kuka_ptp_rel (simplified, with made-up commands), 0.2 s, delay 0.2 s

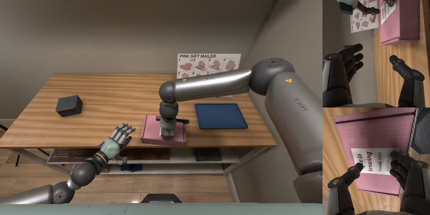R joints 88 14 -109 101 -71 -18 1, 500 -36 97, 21 -3 -98, -97 9 -22, 62, tips 0 -39 145, 23 39 147, 0 40 147, -23 39 147. L joints -3 67 -63 129 34 -8 34, 434 156 147, 82 -52 -25, -21 13 -97, 59, tips 0 40 145, 23 -38 147, 0 -37 147, -23 -38 147. Torso joints 804. Base. Camera 130 2 725, 63 0 -78, 0 -100 0

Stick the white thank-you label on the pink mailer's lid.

R: PTP_REL {A1 3.90, A2 5.65, A3 -1.36, A4 5.57, A5 2.96, A6 1.48, A7 -0.62}
R: GRIP(60.3)
R: SET_middle({middle_x 0.0, middle_y -3.4, middle_z -1.0})
R: SET_ring({ring_x 0.0, ring_y -6.2, ring_z -0.9})
L: PTP_REL {A1 -0.31, A2 0.99, A3 0.23, A4 -0.69, A5 0.64, A6 1.64, A7 0.86}
L: GRIP(59.9)
SET_torso({t1 2.1})
